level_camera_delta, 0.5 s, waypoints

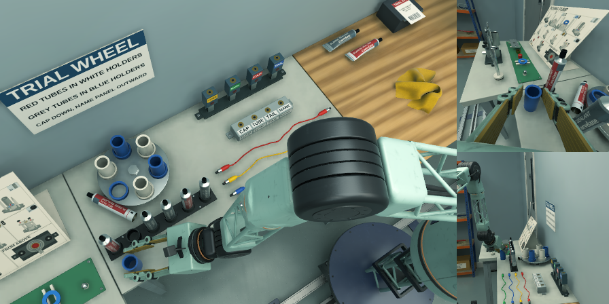R -228 1142 142, -80 59 -10, -12 0 99, 57. Base. Camera 2099, 3 92 39, 100 -4 0

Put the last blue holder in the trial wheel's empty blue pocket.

R499501500500500500485 B500500500
